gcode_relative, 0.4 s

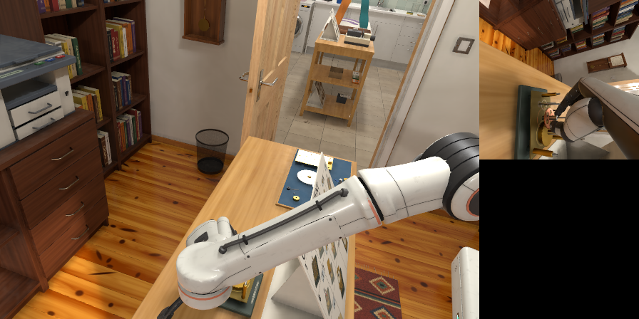R 671 198 884, -26 -52 -81, 84 -53 7, 4, tips 22 48 176, 23 81 177, 9 64 90, -14 61 80, -31 60 72. Base. Camera 445 685 1537, 35 -77 -54, -87 -47 10

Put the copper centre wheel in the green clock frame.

G91 G1 X0.2 Y0.1 Z6.4 A0.0 B0.0 C0.0 S6.7
M100 (index) 0.2 1.6 0.5
M100 (ring) 1.2 -0.4 0.2
M100 (little) -1.6 0.1 0.0
